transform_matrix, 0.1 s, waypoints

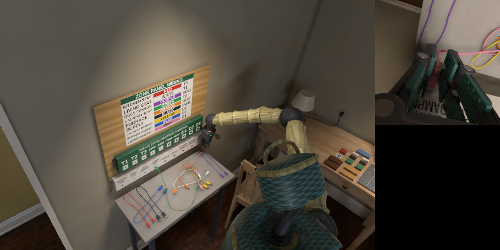R 912 -151 137, 15 4 -99, -36 93 -1, 15. Camera -235 454 1332, 72 -29 -63, -34 -94 5
matrix: -0.921 -0.360 0.147 0.912 -0.358 0.933 0.041 -0.151 -0.152 -0.015 -0.988 0.137; gripper: 0.015

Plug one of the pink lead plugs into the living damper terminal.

matrix: -0.920 -0.358 0.157 0.917 -0.356 0.934 0.043 -0.148 -0.162 -0.017 -0.987 0.137; gripper: 0.006
